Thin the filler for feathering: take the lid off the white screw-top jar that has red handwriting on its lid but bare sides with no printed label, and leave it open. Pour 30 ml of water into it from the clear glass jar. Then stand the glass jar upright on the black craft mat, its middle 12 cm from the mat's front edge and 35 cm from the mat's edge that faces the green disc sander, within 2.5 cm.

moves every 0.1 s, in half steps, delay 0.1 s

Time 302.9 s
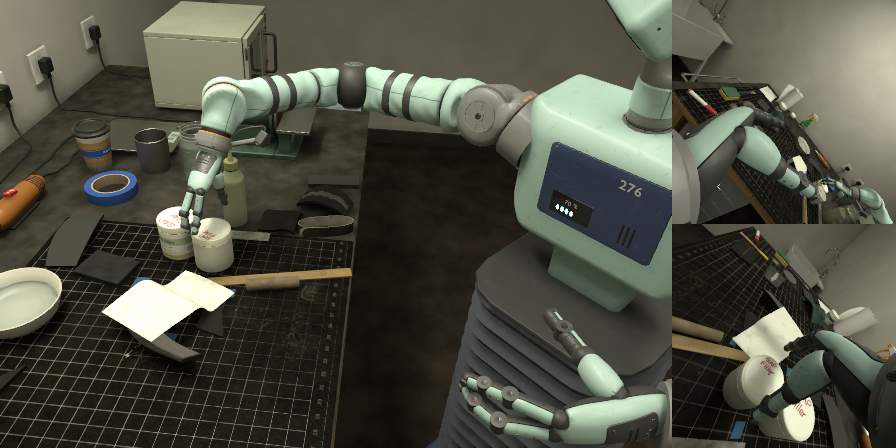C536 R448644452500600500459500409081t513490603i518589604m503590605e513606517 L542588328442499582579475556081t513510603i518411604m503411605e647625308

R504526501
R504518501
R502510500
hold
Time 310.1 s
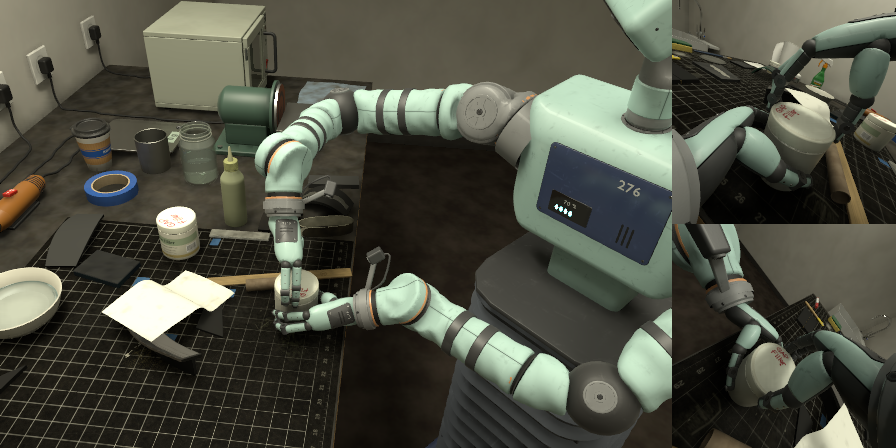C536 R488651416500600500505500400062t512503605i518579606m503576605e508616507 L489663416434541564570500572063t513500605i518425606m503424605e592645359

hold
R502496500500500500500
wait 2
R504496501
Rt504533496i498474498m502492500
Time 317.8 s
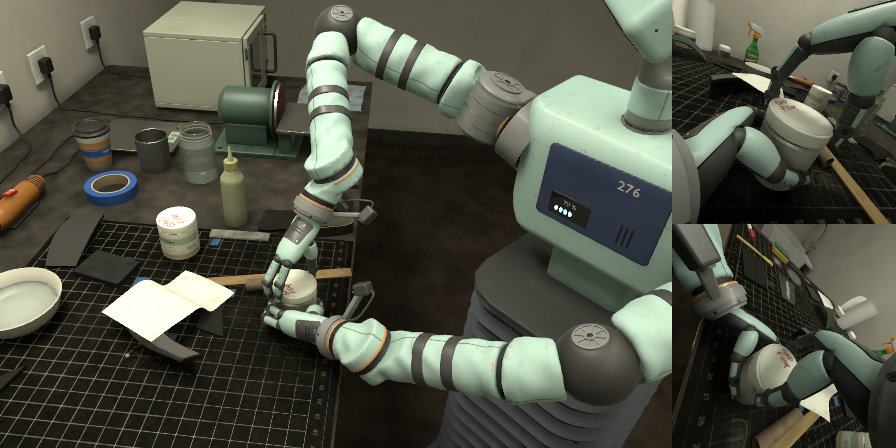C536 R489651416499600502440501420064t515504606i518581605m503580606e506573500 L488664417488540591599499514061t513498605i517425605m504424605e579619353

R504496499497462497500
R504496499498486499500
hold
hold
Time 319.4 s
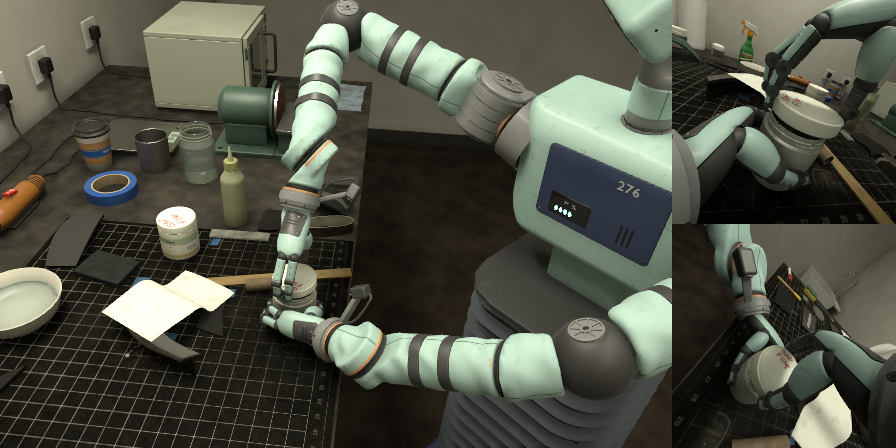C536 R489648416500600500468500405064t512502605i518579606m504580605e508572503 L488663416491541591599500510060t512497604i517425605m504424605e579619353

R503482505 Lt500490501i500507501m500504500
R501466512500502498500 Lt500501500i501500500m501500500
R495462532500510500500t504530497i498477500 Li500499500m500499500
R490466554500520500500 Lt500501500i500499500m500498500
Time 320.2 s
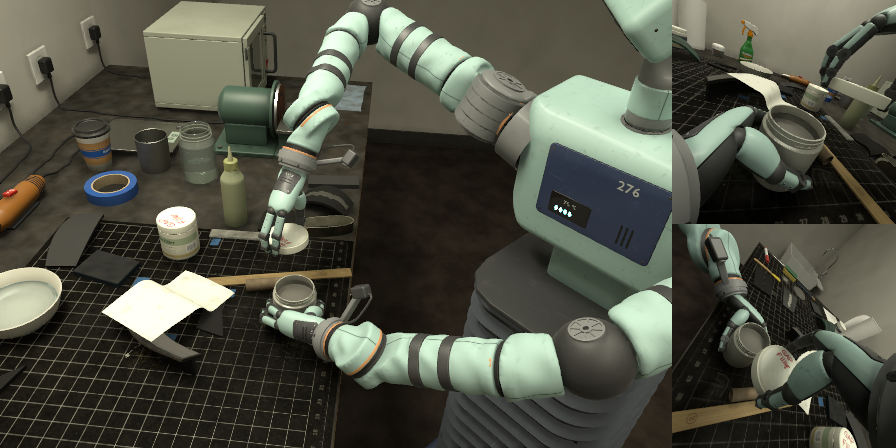C536 R484640435500600500447500415064t514502605i518580606m504579605e520573519 L489663416491541591599500510071t512503604i518419605m504419605e579619353

R483526582502534500500 L505476462t501507499i500493499
R484540572502532501500 L506470449
R488552554500530502500 L513458443498496500500
R494558536500526500500 L520446438496492499500t500499500
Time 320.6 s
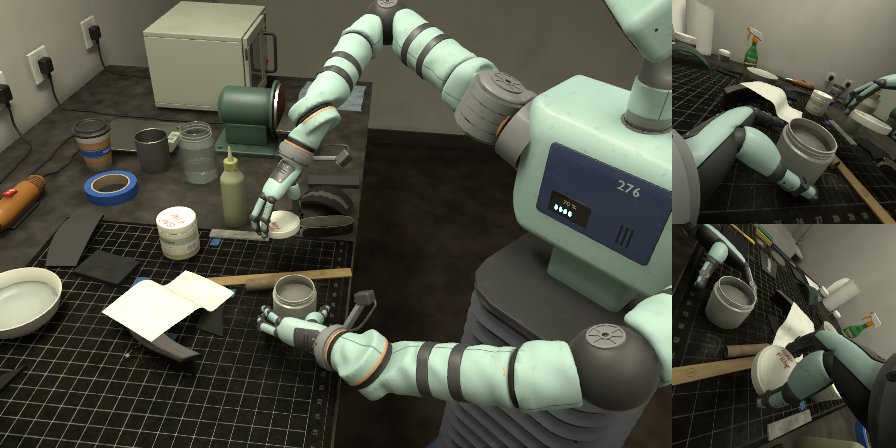C536 R480648453500600500428500431064t514502605i518580606m504579605e530576528 L489658407490541591599500511081t513511603i518411604m504411605e580615347

R497558523502518500500t500530497m501490500 L530440435491484496500
R499554513502512501500 L542440435488476495500
R503544505500506502500 L557446437486474495500
R504536501 L568454441485474495500
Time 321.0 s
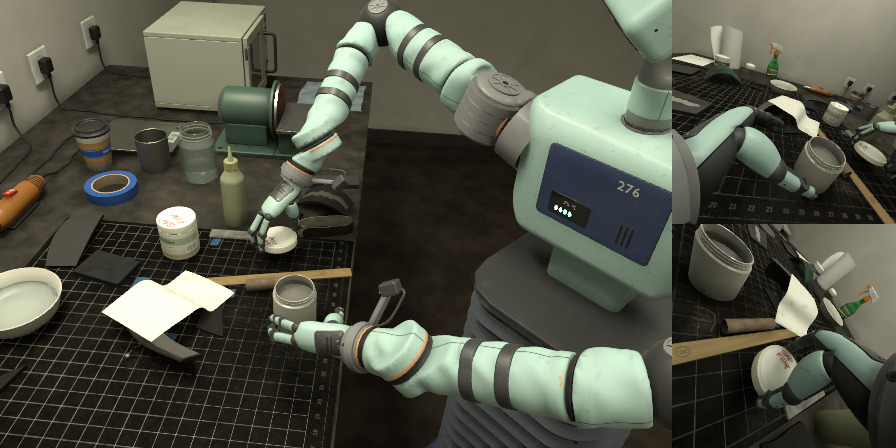C536 R478661457500600500420500441064t513502605i518579606m504579606e527576526 L496646392478548585597499526081t513510603i518411604m504411605e588601331

R502528501 L571464446486476495500e562460442
R502520501 L573472452488478495500e562476450
R504508499500500500500 L570480459488482495500
L565484464491486496500
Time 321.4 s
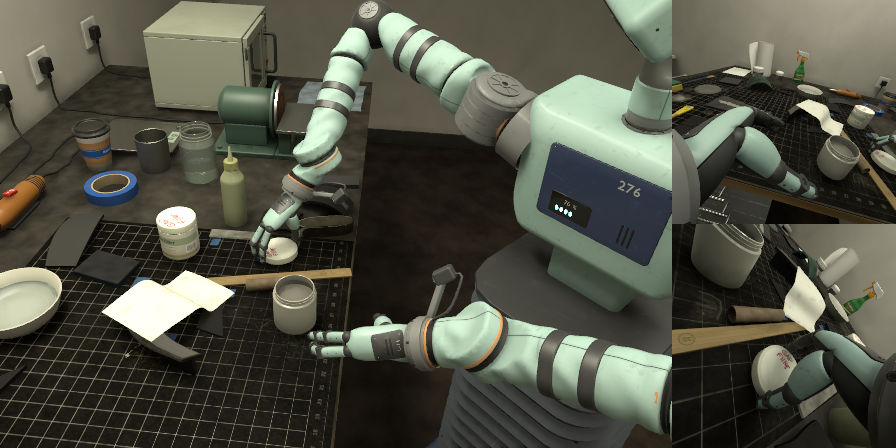C536 R478667458500600500419500441064t513502605i518579606m504579606e523576523 L511639380465557574590499544081t513510603i518411604m504411605e602591317

L557488472493490497500e550502470
L550492476496492499500e545508475
L542494480498494499500
L535494483498496499500
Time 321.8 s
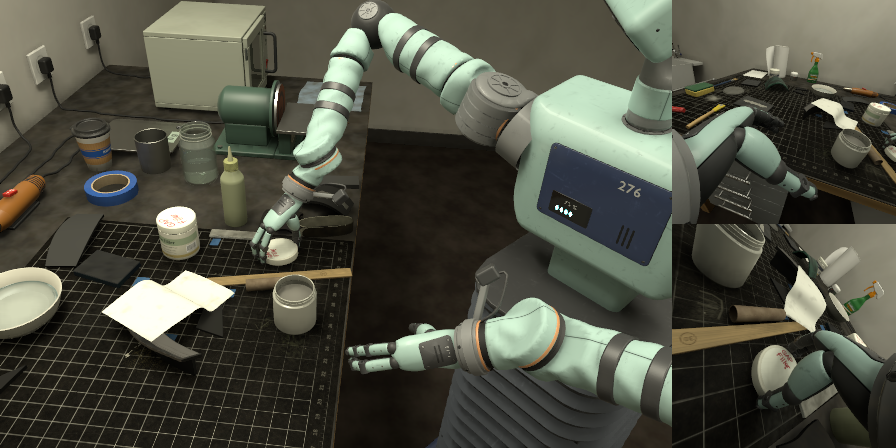C536 R479667458500600500419500441064t513502605i518579606m504579606e522577523 L523637373460561568586500551081t513510603i518411604m504411605e613590310

L522496491498496499500
hold
hold
hold
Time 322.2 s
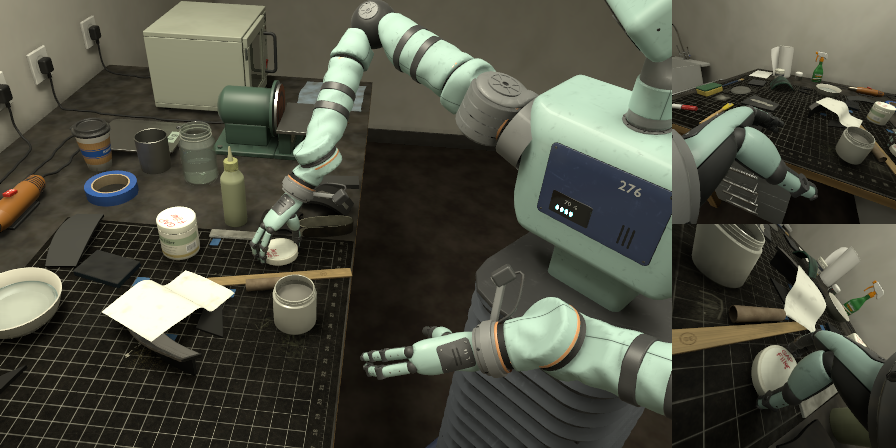C536 R479668458500600500419500441064t513502605i518579606m504579606e522576523 L526637372459562566585500553081t513510603i518411604m504411605e618589308

L504498499
hold
hold
hold
Rt500526498i498482500m501491499
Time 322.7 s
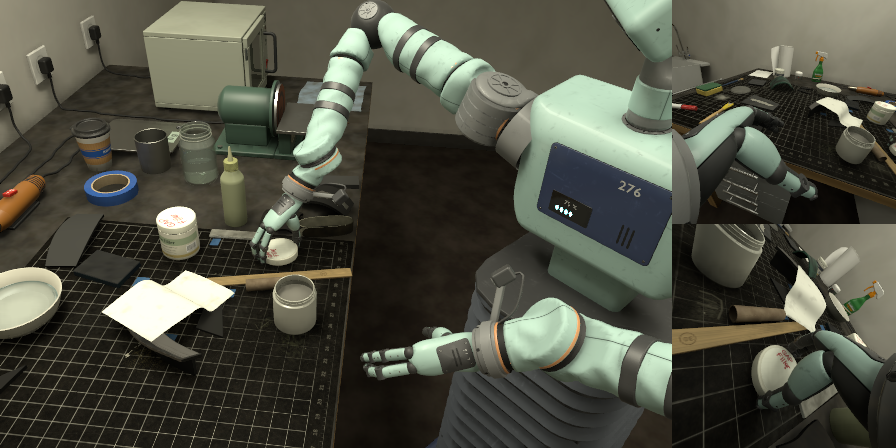C536 R479668458500600500419500441065t513502605i517580606m504579606e522576523 L526637372459562566585500553081t513510603i518411604m504411605e618589308

Rt500520500i498491500m501494499
Rt501500501i499508497m501507498
Rt501478493i500520491m500518493
Rt501468485i501527486m500527487
Rt499472486m499521489
Rt498483488i501512492
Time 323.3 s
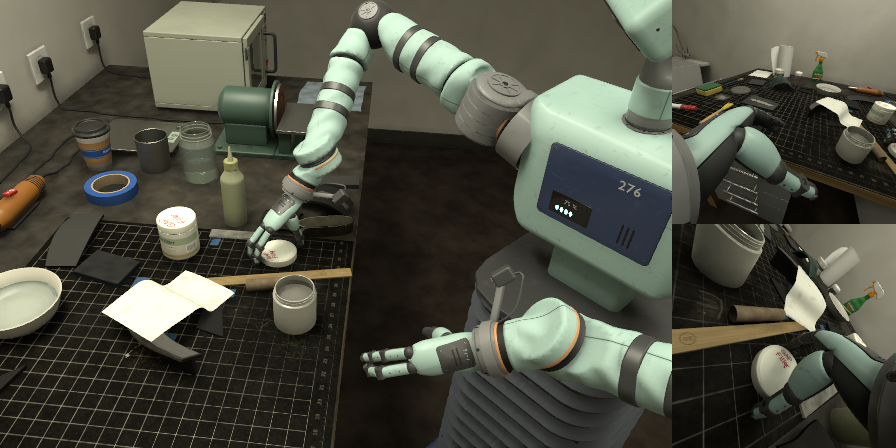C536 R479668458500600500419500441081t514486601i517597598m504596600e522576523 L526637372459562566585500553081t513510603i518411604m504411605e618589308

Rt499493494i500505496m500507496
hold
hold
Rt500500499
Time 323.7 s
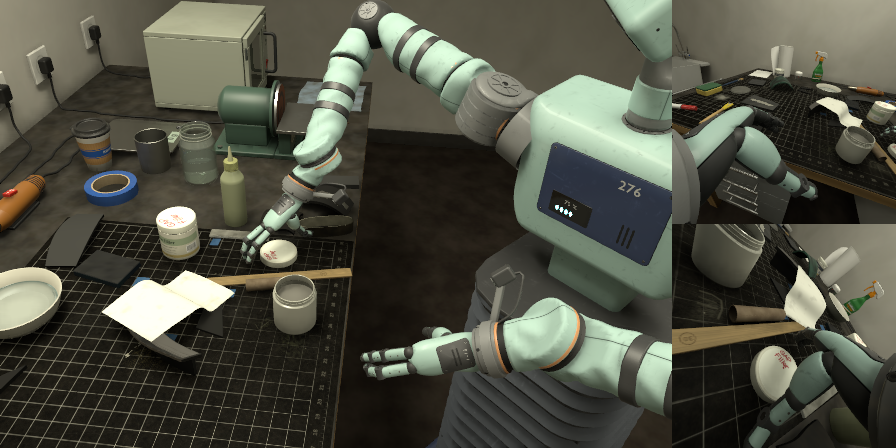C536 R479668458500600500419500441081t512469590i518610590m504610591e522576523 L526637372459562566585500553081t513510603i518411604m504411605e618589308

hold
hold
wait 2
R502474500
R500450500
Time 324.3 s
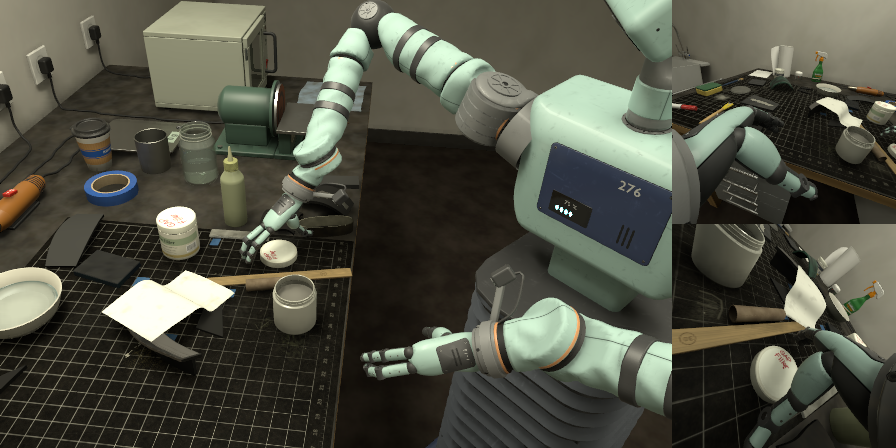C536 R479668458500600500419500441081t512469589i518610589m504611591e522576523 L526637372459562566585500553081t513510603i518411604m504411605e618589308

R502432500
R504420499
R504412499
R502412500
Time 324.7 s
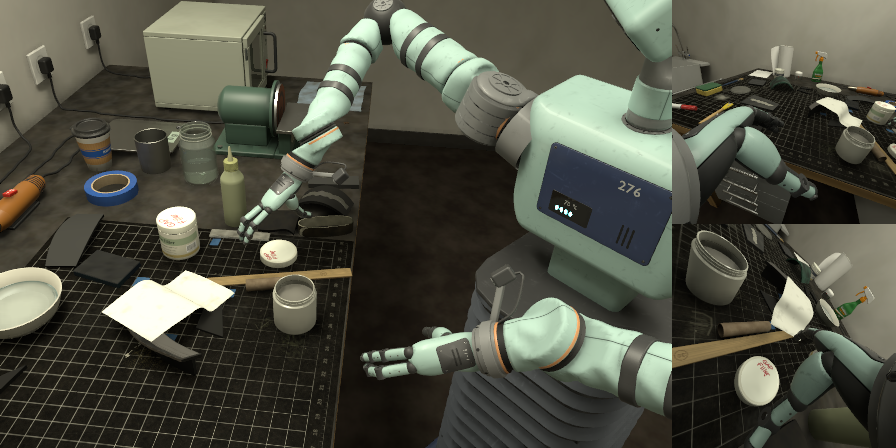C536 R478654458500600500419500441081t512469589i518610589m504611591e530576529 L526637372459562566585500553081t513510603i518411604m504411605e618589308

R502420500
R504428499
R504438499
R502450500
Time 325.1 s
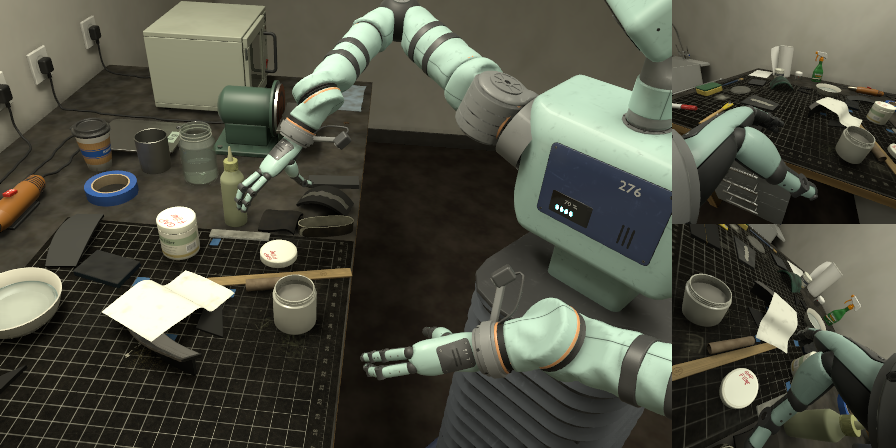C536 R479637458500600500419500441081t512469589i518610589m504611591e536575532 L526637372459562566585500553081t513510603i518411604m504411605e618589308

R502470500
hold
hold
hold
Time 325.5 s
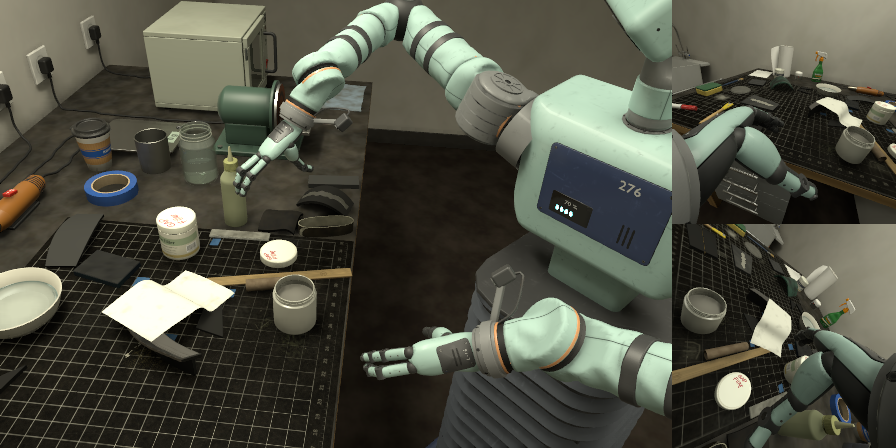C536 R478630458500600500419500441081t512469589i518610589m504611591e537575533 L526637372459562566585500553081t513510603i518411604m504411605e618589308

hold
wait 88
R500494500
R496490499500502502500
R488486495501502504500
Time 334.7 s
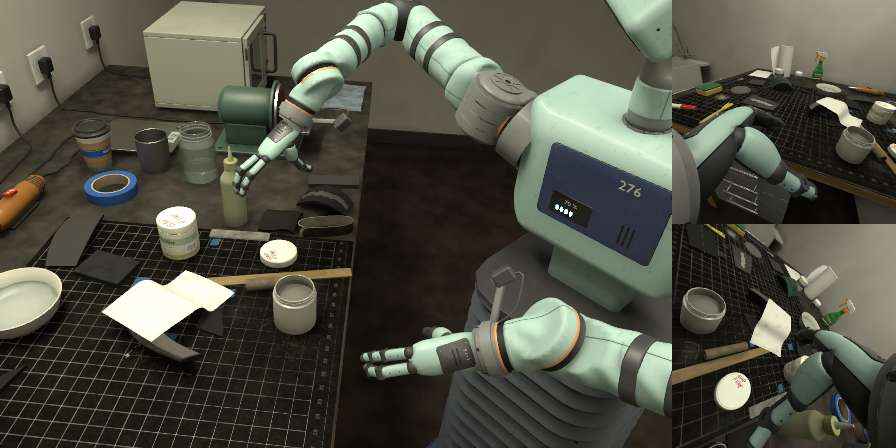C536 R478630458500600500419500441081t512469589i518610589m504611591e537575533 L526637372459562566585500553081t513510603i518411604m504411605e618589308

R481484490501504506500e485484487
R476480487502504508500e479480480
R473478480502504510500e475484479
R469476472500504510500e469488474
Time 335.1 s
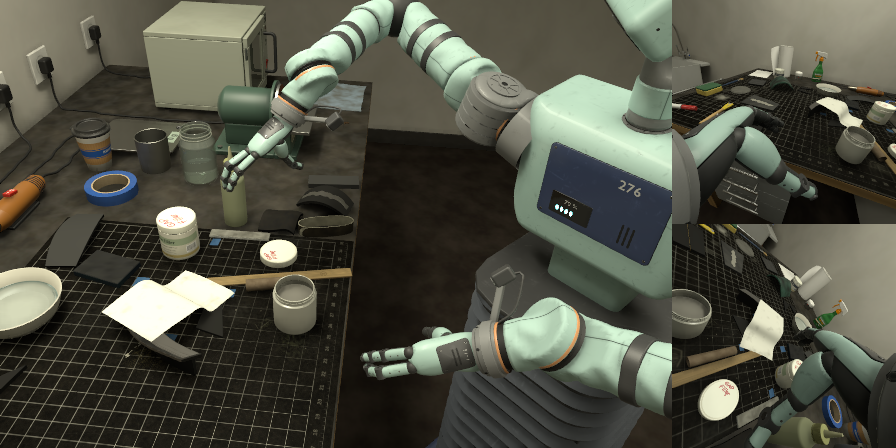C536 R473626455496600502418497443081t512469589i518610589m504611591e534572530 L526637372459562566585500553081t513510603i518411604m504411605e618589308

R468476462498504509500e464492471
R467476454494506508500e460500470
R467480448487506507500e460508470
R469484446483506506500
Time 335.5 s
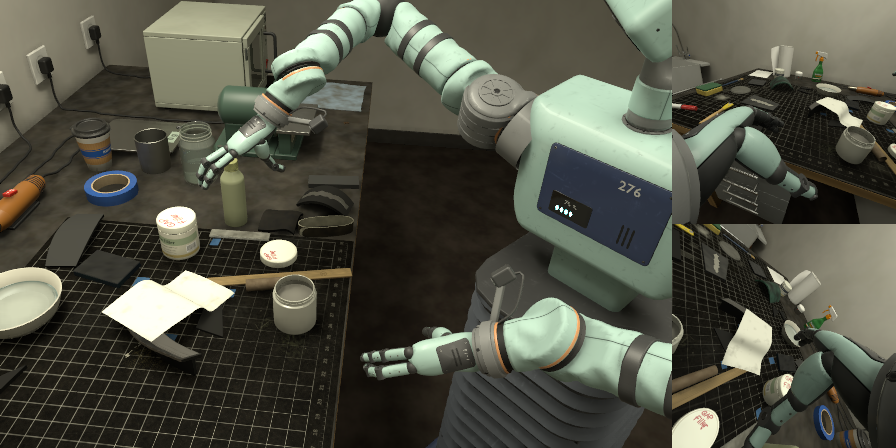C536 R464622446490599499416491447081t512469589i518610589m504611591e526571524 L526637372459562566585500553081t513510603i518411604m504411605e618589308

R471488445478508503500
R471488447473512500500e462542478
R469490458470516497500e466558486
R464496478463522492500e477568497
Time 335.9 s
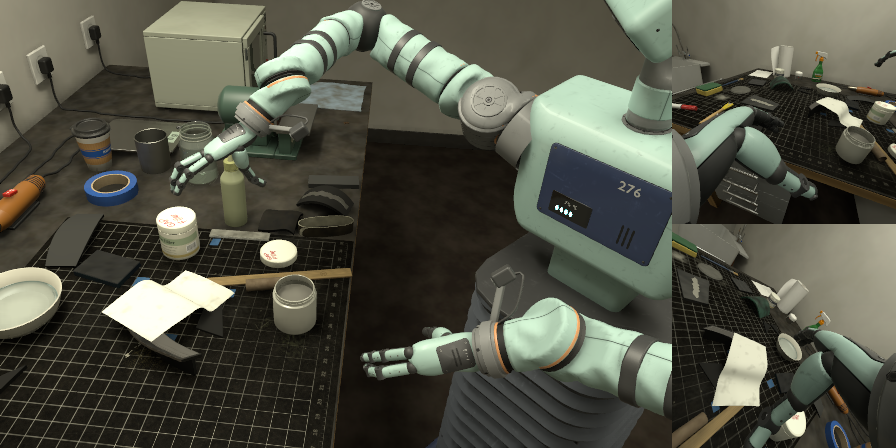C536 R457620434489598483412482456081t512469589i518610589m504611591e518576518 L526637371459562566585500553081t513510603i518411604m504411605e618589308

R457496500459528491500e486568503
R451496528459534491500e496574511
R448496558459540491500e510574524
R445500587460546489500e521574530
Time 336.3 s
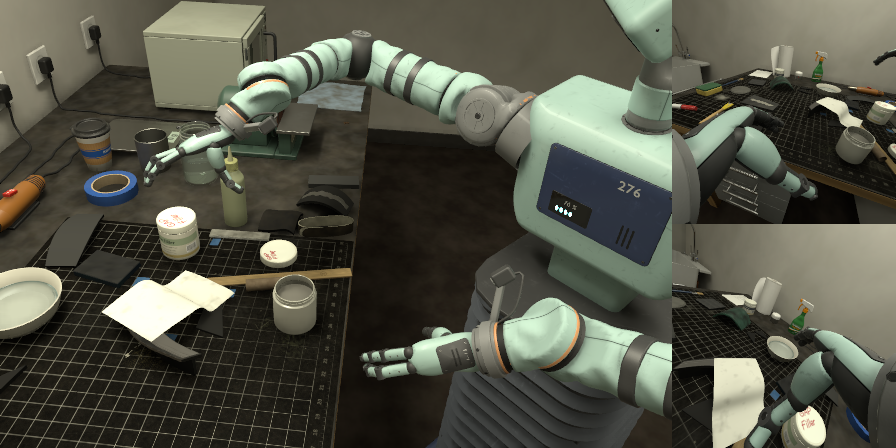C536 R446620435489589456403480484081t512469589i518610589m504611591e515591519 L526637372459562566585500553081t513510603i518411604m504411605e618589308

R444502618463550490500e533568535
R448504644465554492500e545558541
R460500668468556495500e554542545
R473500681473556498500e558534544
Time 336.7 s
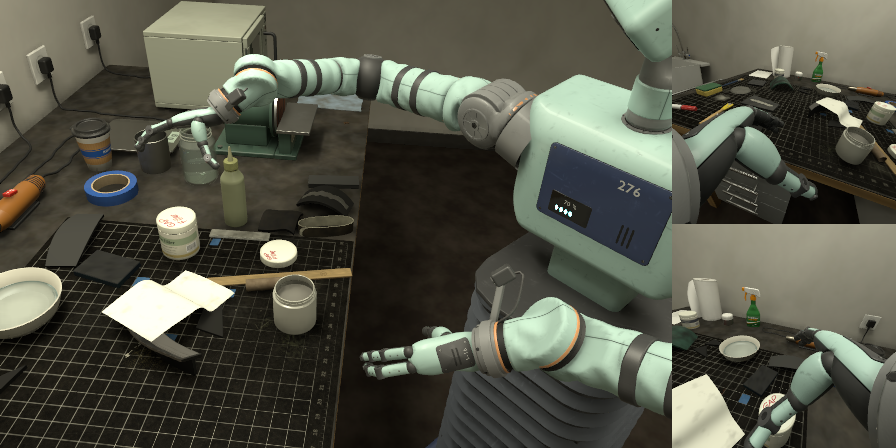C536 R433620463475575439404489527081t512469589i518610589m504611591e523605528 L526637372459562566585500553081t513510603i518411604m504411605e618589308

R488494684477554499500e561526541
R501490679482552500500e560516537
R512484670486548503500e555508532
R520480654491542504500e550502527
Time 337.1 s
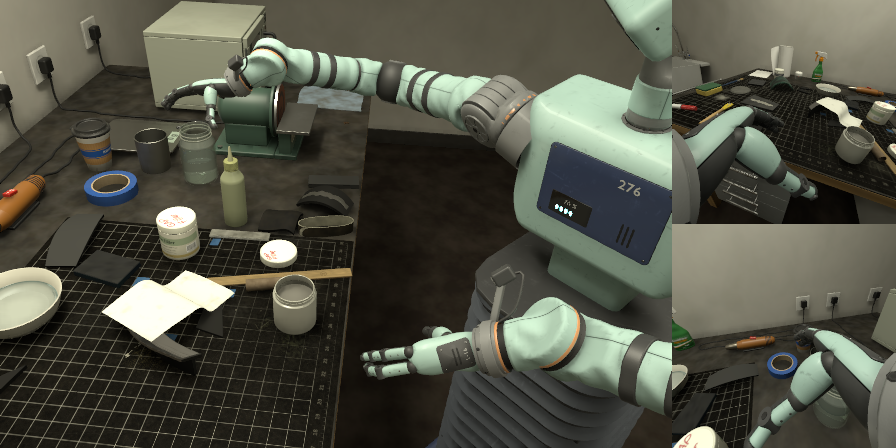C536 R430619504451564442423498563081t512469589i518610589m504611591e537611537 L526637372459562566585500553081t513510603i518411604m504411605e618589308

R526478627493534504500e547494524
R526478601495528505500e535490518
R521482573497520505500
R514488542499512502500
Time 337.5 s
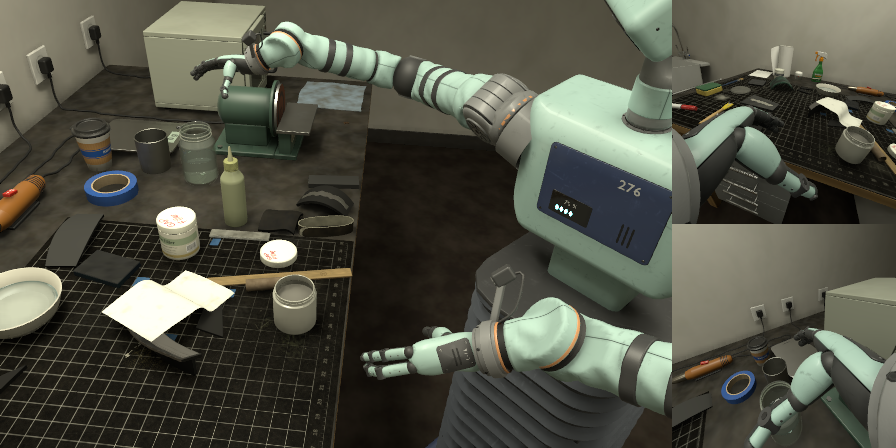C536 R434615532435559452440500580081t512469589i518610589m504611591e547610543 L526637372459562566585500553081t513510603i518411604m504411605e618589308

R508492517
hold
hold
hold
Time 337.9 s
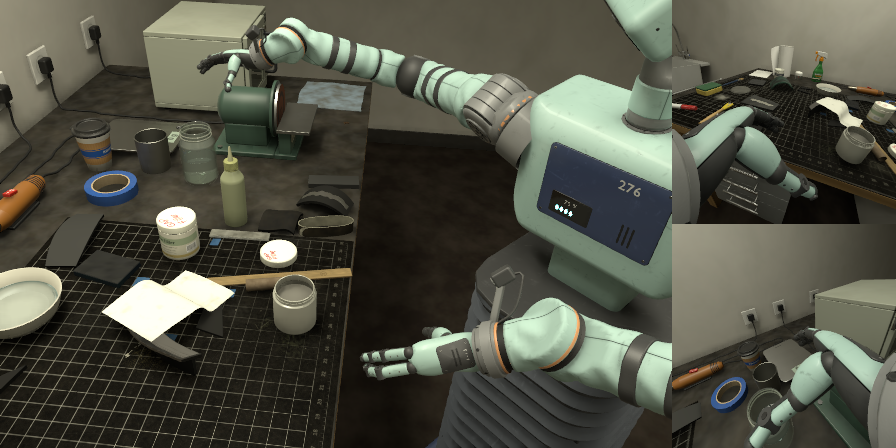C536 R435614536433559454443500582081t512469589i518610589m504611591e549610544 L526637372459562566585500553081t513510603i518411604m504411605e618589308

hold
hold
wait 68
R501516498t500501502i500498502m500498502
R499538496t500507506i500493506m500492506
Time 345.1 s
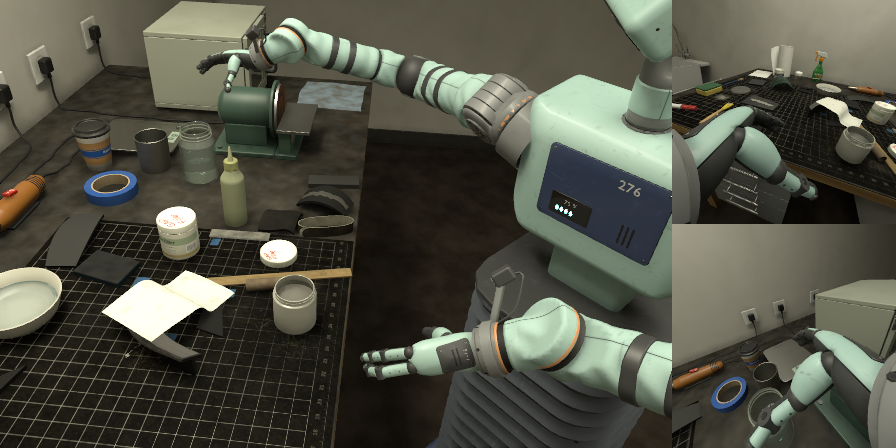C536 R435615536433559454443500582081t512469589i518610589m504611591e549610544 L526637372459562566585500553081t513510603i518411604m504411605e618589308

R499554496t500511509i500489509m500488508
R499568496t500508507i500497502m500498501
R497576495t500497498i500499501m500499501
R497580495t500498498i500497502m500497502
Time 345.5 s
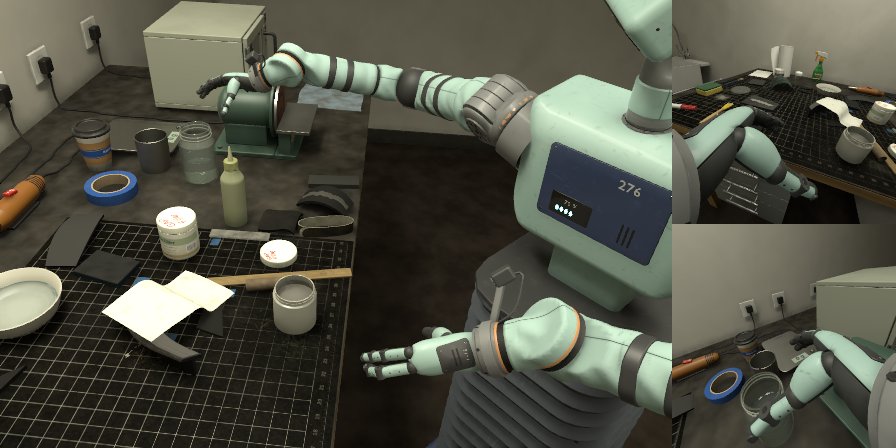C536 R434629535433559454443500582081t512478597i518602596m504603597e550617543 L526637372459563566585500553081t513510603i518411604m504411605e618589308

R497578495t500499499
R494570493500502500500t500502501m500496503
R491558490t500503502i500498501
R487548489t500504503e484534477
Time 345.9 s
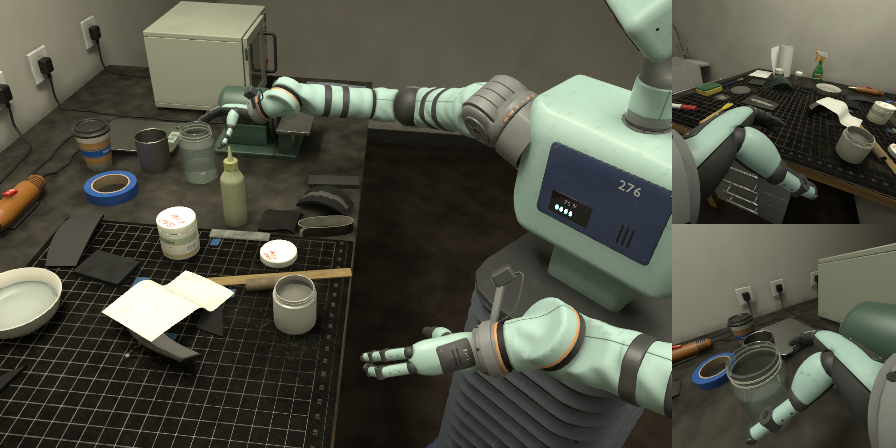C536 R432646533433559455444500583081t513476596i517599598m504599600e549626539 L526637372459563566585500553081t513510603i518411604m504411605e618589308

R485538487t500505503i500496502m500498501e480530476
R485528487t501512505i500490504m500494501
R487516489t500501500i500501500m500501500
R489510490t500498499m500502499
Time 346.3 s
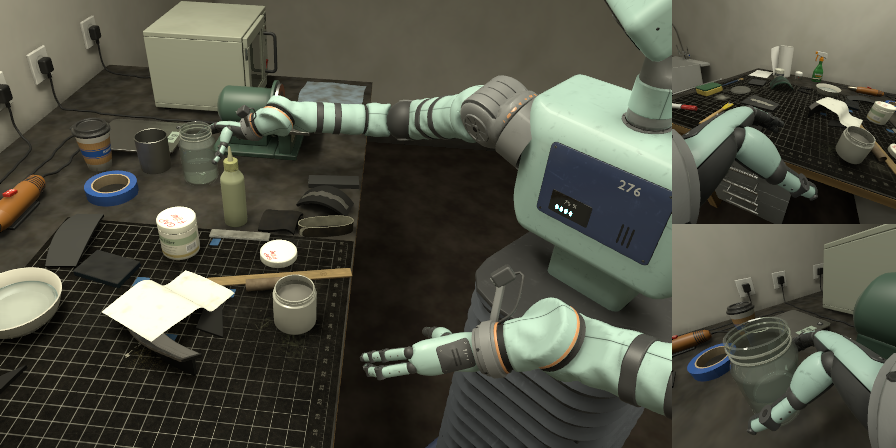C536 R428655531433559454444500583081t513484600i517593601m504596601e546632534 L526637372459563566585500553081t513510603i518411604m504411605e618589308

hold
Ri500502499
hold
R502496500
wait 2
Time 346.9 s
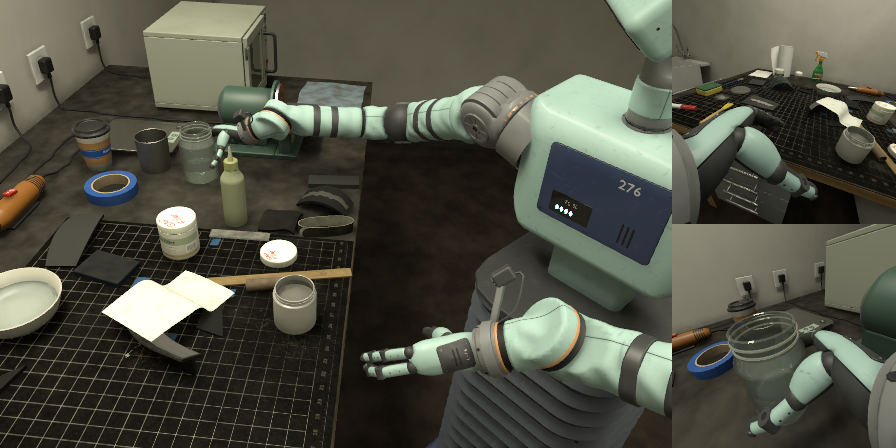C536 R427656529433559455444500583081t513480598i518599599m504599600e544633533 L526637372459562566585500553081t513510603i518411604m504411605e618589308

hold
Rt500501501i500497502m500499501
Rt500504503i500494504m500496503
Ri500493504m500495503
Ri500492504m500495503
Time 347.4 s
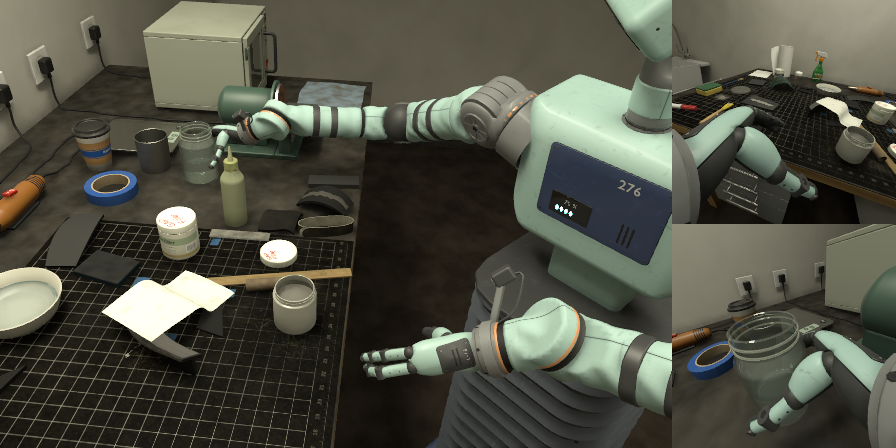C536 R427656529433559455444500583081t513482600i517596601m504597601e544633533 L526637372459562566585500553081t513510603i518411604m504411605e618589308

Rt500505502i500492503m500495503
Rt500509503m500495502
Ri501500500m500495502
Rt500505502i500502499m500495501
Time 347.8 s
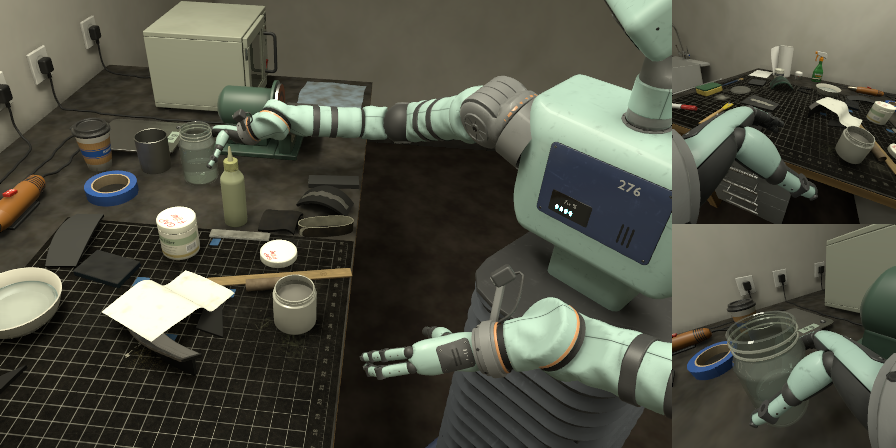C536 R427656530433559455444500583081t512489603i517588604m504591605e544633533 L526637372459563566585500553081t513510603i518411604m504411605e618589308

Rt500501501m500496501
Rm500495500
Rt501497499i500501500m500495500
Rm500496500
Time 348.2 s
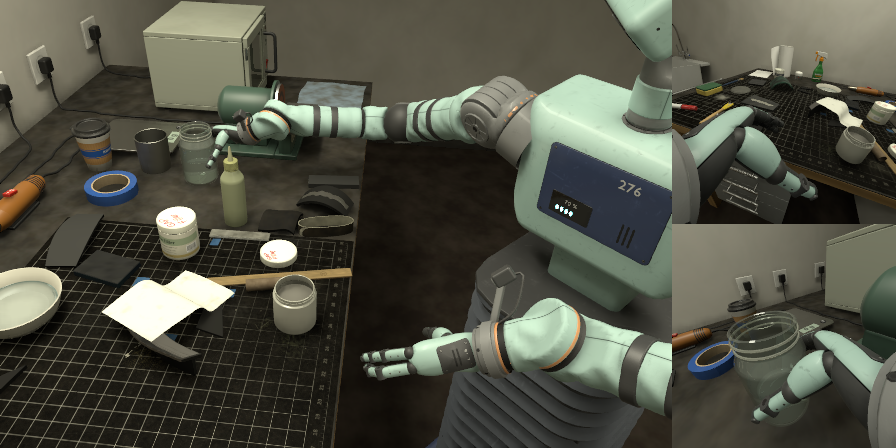C536 R427656529433559455444500583081t512491604i518590603m504585605e544633533 L526637371459562566585500553081t513510603i518411604m504411605e618589308

Rm500495500
Rt500507502i500495502m500498500
Rt500517504i500489503m500495500
Rt500526504i500484504m500493501
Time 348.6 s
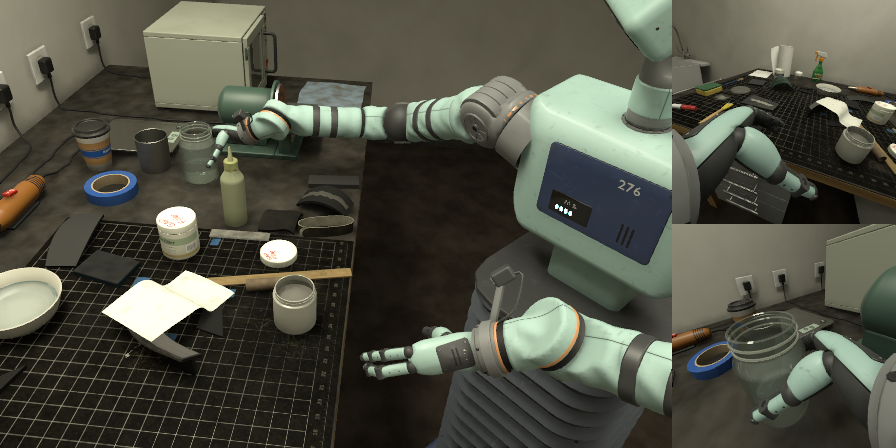C536 R427656530433559455444500583081t513491604i517590604m504582605e544633533 L526637372459563566585500553081t513510603i518411604m504411605e618589308

Rm500492500
Rt501525502i500484503m500486499
Rt501524502
hold
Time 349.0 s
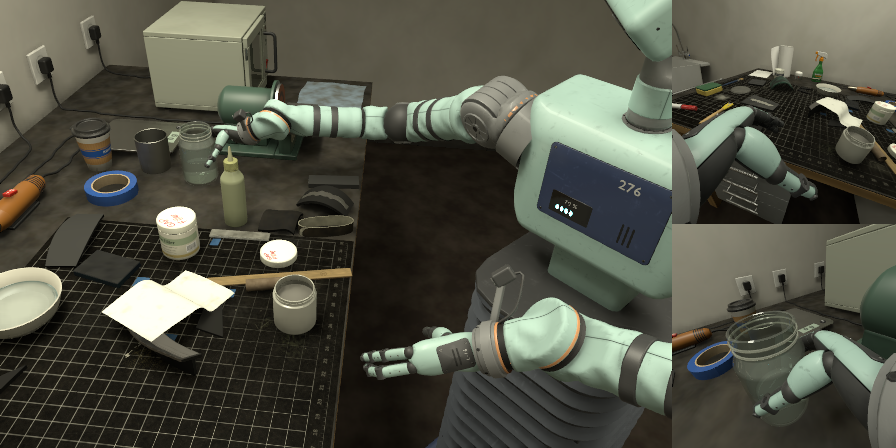C536 R427656530433559455444500583076t513495605i517586605m504582605e544633533 L526637372459562566585500553081t513510603i518411604m504411605e618589308

hold
hold
hold
hold
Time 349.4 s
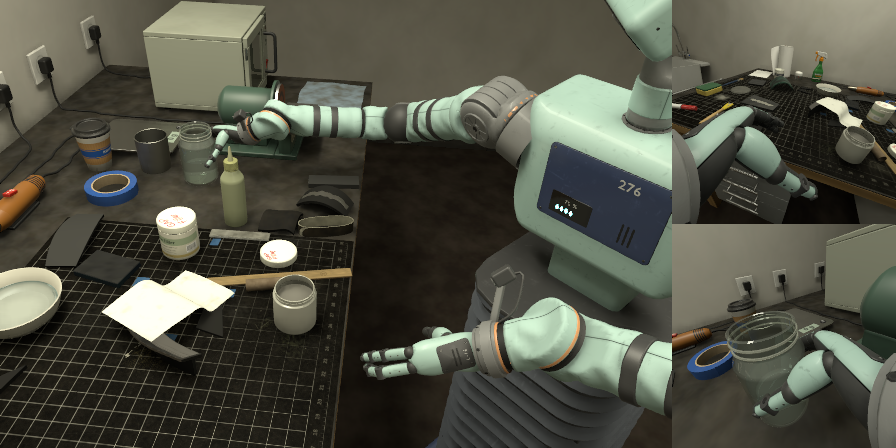C536 R427656530433559455444500583076t513495605i517585605m504581605e544633533 L526637372459562566585500553081t513510603i518411604m504411605e618589308

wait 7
Ri500487503
hold
hold
hold
Rm500489500
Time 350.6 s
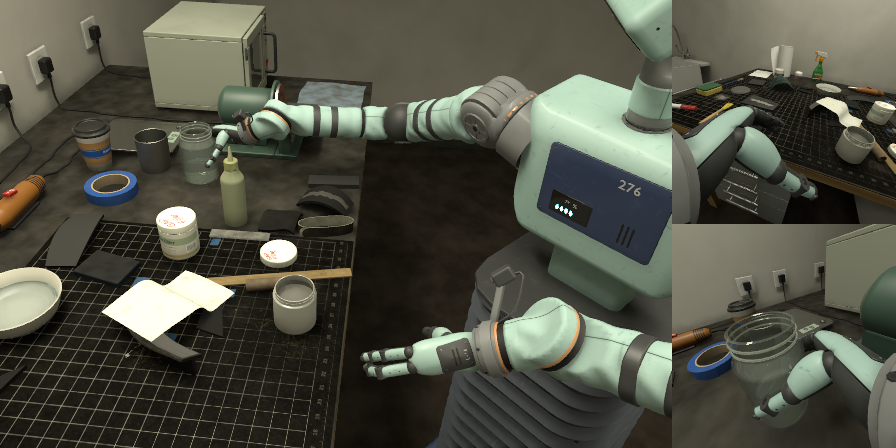C536 R427656530433559455444500583077t513494604i517586605m504580605e544633533 L526637372459562566585500553081t513510603i518411604m504411605e618589308

hold
hold
hold
hold
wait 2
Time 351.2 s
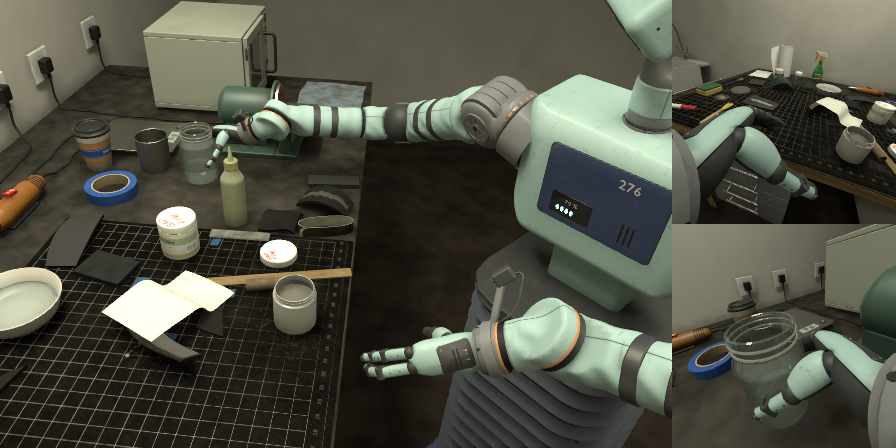C536 R427656530433559455444500583077t512493604i517586605m504580606e544634533 L526637372459562566585500553081t513510603i518411604m504411605e618589308

hold
hold
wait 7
Rt502526503i500487503m499490500
hold
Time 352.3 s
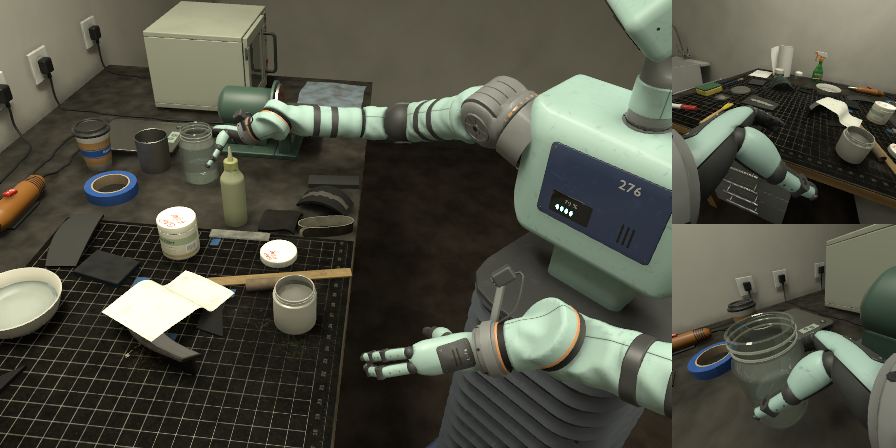C536 R427656530433559455444500583077t512493604i517586605m504580606e544633533 L526637372459562566585500553081t513510603i518411604m504411605e618589308

R502496500
hold
hold
hold
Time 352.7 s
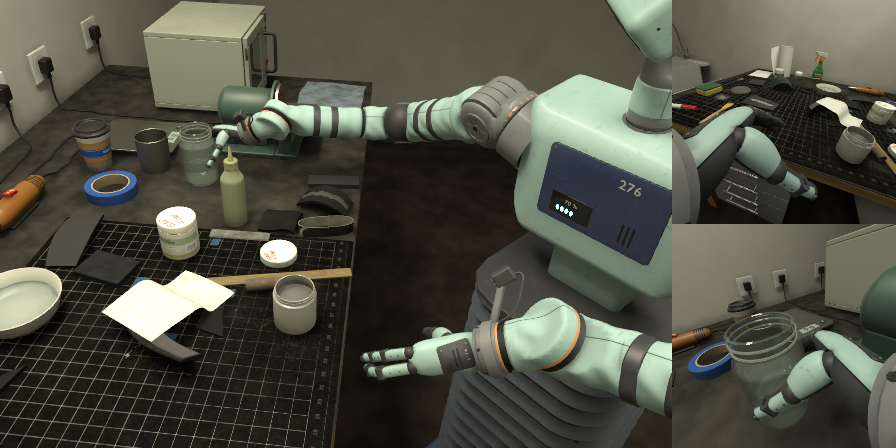C536 R427656529433559455444500583078t513493604i517586605m503580606e544633533 L526637372459562566585500553081t513510603i518411604m504411605e618589308

hold
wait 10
R499482496
R497468488500498500500
R494454477500492500500
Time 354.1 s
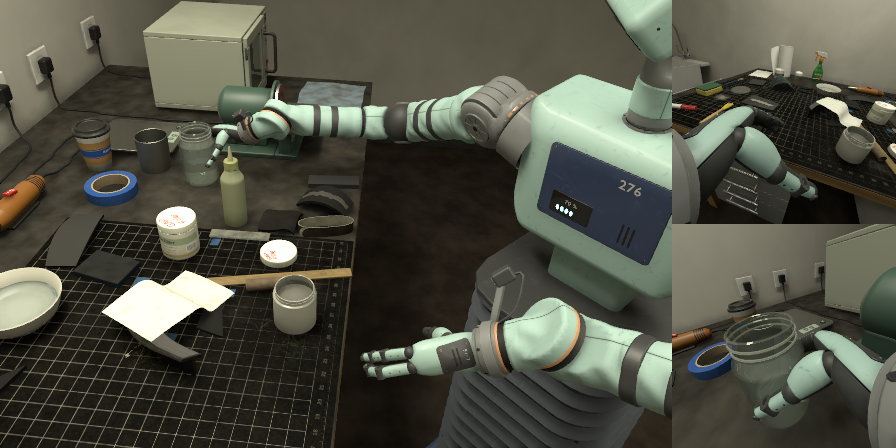C536 R427655529433559455444500583077t512493604i517586605m503580606e543633533 L526637372459563566585500553081t513510603i518411604m504411605e618589308

R494446466500486500500t505526503i500488502
R491440453500480502500
R488440439500476502500
R487442427500472500500e468466495
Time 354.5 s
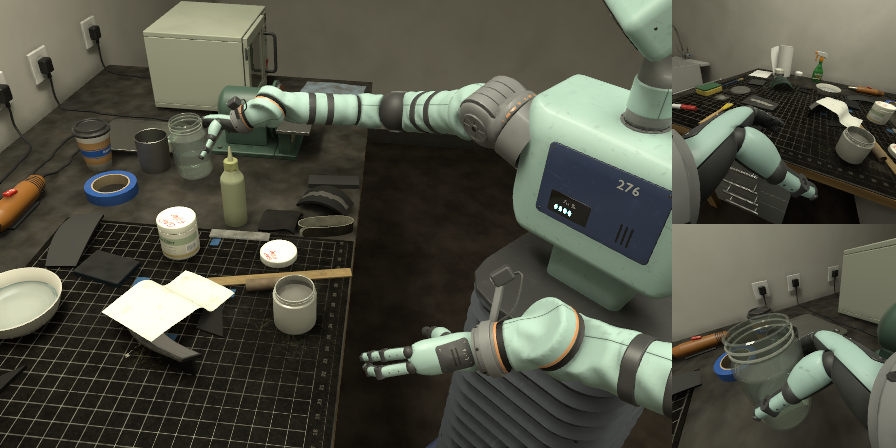C536 R424646522438559448436500577078t512493604i517586605m502580606e540626535 L526637372459563566585500553081t513510603i518411604m504411605e618589308

R489444418500470500500
R492446414500468500500
R499450410500466500500
R507454408499466502500
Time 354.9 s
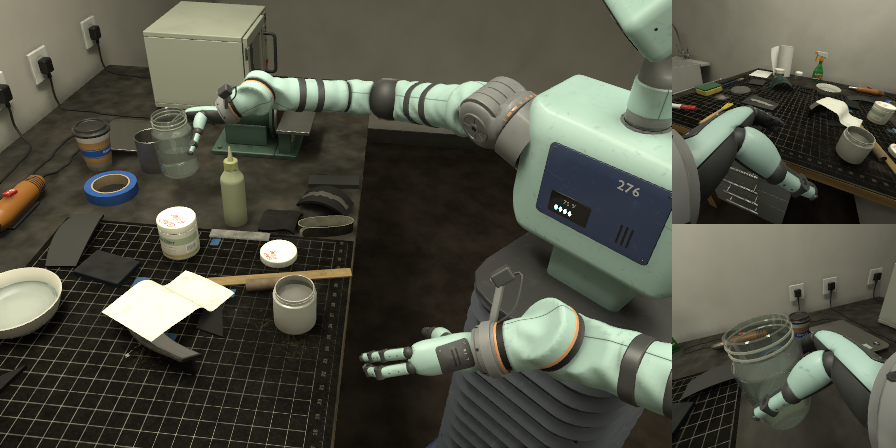C536 R421635504451559436420500561078t513493604i517586605m502580606e534618534 L526637372459563566585500553081t513510603i518411604m504411605e618589308

R515458408499466502500
R523462408500464500500e475492483
R530466411500464500500t502527503m501490499
R537472413502464500500
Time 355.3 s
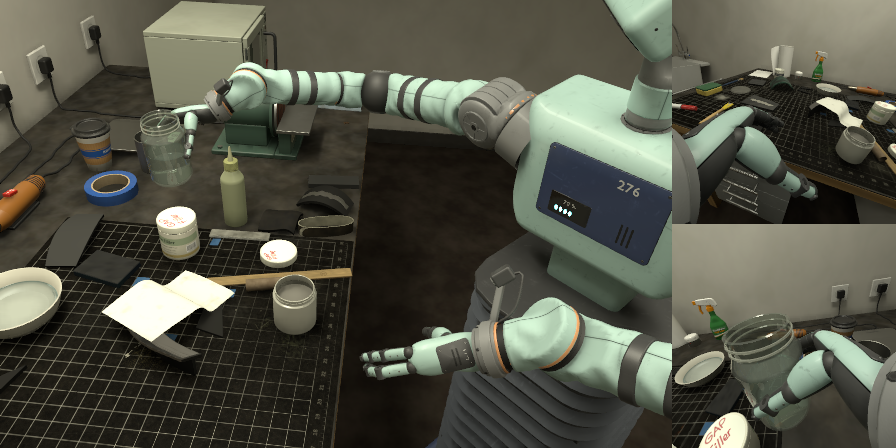C536 R424628483469559425407500538078t513493604i517586605m502580606e528614531 L526637372459563566585500553081t513510603i518411604m504411605e618589308

R544476418505464497500
R550480426509464496500
R556484431513466495500
R559490439517468494500
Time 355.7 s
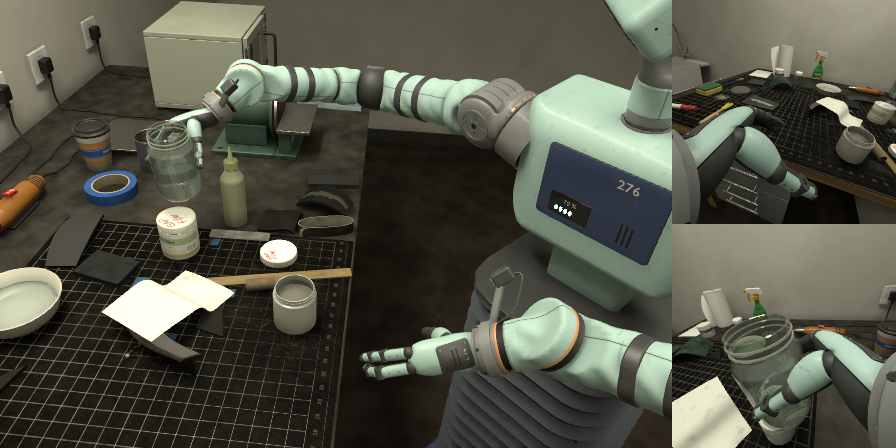C536 R433624464491563423401501512078t512493604i517586605m503580606e525611529 L526637372459563566585500553081t513510603i518411604m504411605e618589308

R563492444519468495500
R566496449521470495500
R567500453522470497500e493472496
R568504457524472498500e490474492
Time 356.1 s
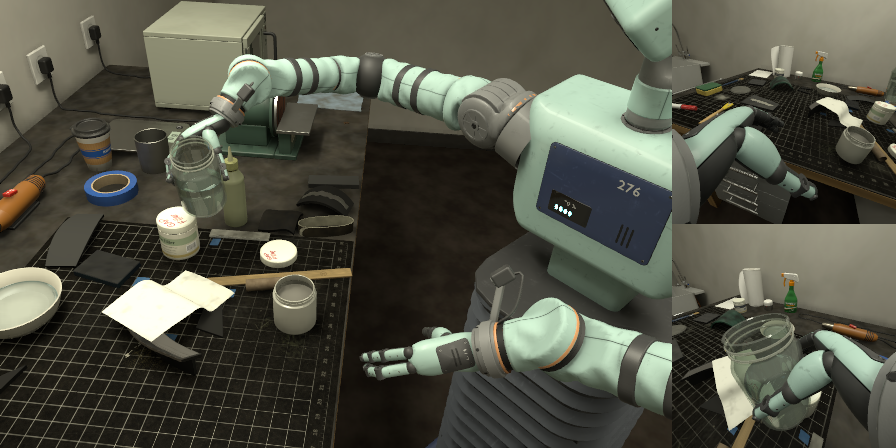C536 R446624452511574434401505489078t512493604i517586605m503580606e523603528 L526637372459563566585500553081t513510603i518411604m504411605e618589308

R571506461524472498500e492468494
R570510465525472500500
R568514467527474502500
R567520470527476502500
